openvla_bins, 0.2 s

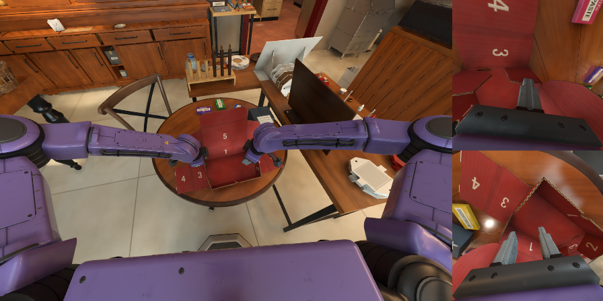R 96 29 660, -16 33 93, -49 79 -36, 44. L -104 31 683, 13 18 98, -24 -95 21, 0. Base. Head -4 55. Camera 660, 0 -58 -82

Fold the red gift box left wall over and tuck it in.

139 128 126 140 138 181 120 128 128 128 129 128 128 0 128 128 128 128 128
